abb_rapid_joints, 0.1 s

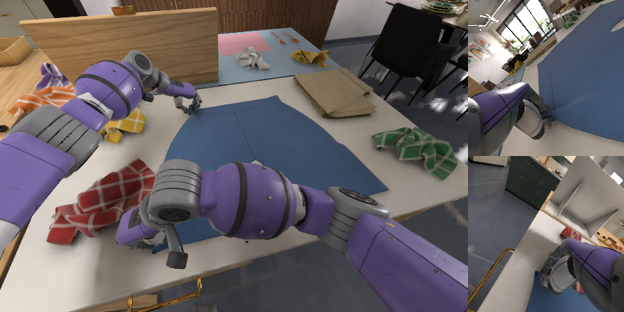R joints 79 1 -81 113 53 -76 -2, 248 196 814, 1 -4 -100, -22 98 -4, 0, tips 16 44 120, 21 58 124, 4 60 124, -12 59 122. L joints 93 29 -45 40 86 -64 -67, 692 246 816, 12 -1 -99, -53 85 -7, 1, tips 17 -44 120, 21 -59 124, 4 -61 124, -12 -59 122. Torso joints 371. Base. Head 8 52. Camera 178 10 1243, 61 9 -79, 14 -99 0
T_ROB_R: MoveAbsJ [78.6,1.2,-80.7,112.5,52.9,-76.0,-2.0], vmax, fine, tool0;
T_ROB_R: g_MoveTo 0.0;
T_ROB_R: Set_thumb [16.0,44.0,120.1];
T_ROB_R: Set_index [21.1,57.6,123.8];
T_ROB_R: Set_middle [4.3,60.4,124.3];
T_ROB_R: Set_ring [-12.1,59.0,121.9];
T_ROB_L: MoveAbsJ [93.3,29.2,-44.8,40.0,85.9,-64.4,-66.5], vmax, fine, tool0;
T_ROB_L: g_MoveTo 1.3;
T_ROB_L: Set_thumb [16.9,-43.8,119.8];
T_ROB_L: Set_index [21.0,-59.3,124.1];
T_ROB_L: Set_middle [4.3,-61.0,123.8];
T_ROB_L: Set_ring [-12.1,-59.2,121.6];
Set_torso [371.2];
Set_base [0.0,0.0,0.0];
Set_head [8.1,52.0];

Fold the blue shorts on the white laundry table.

T_ROB_R: MoveAbsJ [78.5,1.7,-80.7,112.7,53.0,-75.9,-2.2], vmax, fine, tool0;
T_ROB_R: Set_thumb [18.4,62.0,112.1];
T_ROB_R: Set_index [20.0,43.1,118.4];
T_ROB_R: Set_middle [4.3,52.9,121.7];
T_ROB_R: Set_ring [-12.1,56.0,121.9];
T_ROB_L: MoveAbsJ [93.7,28.4,-44.9,38.5,85.8,-64.3,-67.2], vmax, fine, tool0;
T_ROB_L: g_MoveTo 0.0;
T_ROB_L: Set_thumb [18.9,-64.9,109.3];
T_ROB_L: Set_index [20.0,-41.8,117.0];
T_ROB_L: Set_middle [4.3,-52.5,120.8];
T_ROB_L: Set_ring [-12.1,-57.2,121.6];
Set_base [-0.2,-0.1,0.0];
